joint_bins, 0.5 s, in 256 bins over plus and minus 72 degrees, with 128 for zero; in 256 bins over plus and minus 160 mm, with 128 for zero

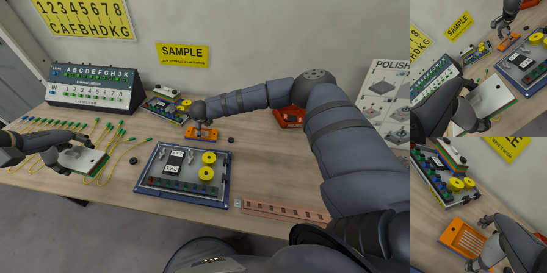R joints 96 27 -114 95 54 -73 104, 608 -130 839, 1 0 -100, 91 -41 0, 85, tips 15 -3 124, 24 97 125, 6 97 125, -10 40 66, -21 39 59. L joints 126 81 -119 127 87 -56 17, 450 280 974, 0 0 -100, -87 50 0, 65, tips 15 -6 125, 24 -86 125, 6 -86 126, -10 -43 56, -22 -42 51. Torso joints 625. Base. Head -15 48. Camera 127 -20 1335, 65 -17 -74, -26 -97 0

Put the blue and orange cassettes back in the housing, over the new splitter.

124 127 127 126 125 130 130 195 128 132 128 128 123 128 128 123 128 128 128 128 128 128 128 128 128 128 128 128 128 128 133 128 128 128 128 128 128 128 128 128 128 128 128 128 128 128 128 128 128 128 128 128
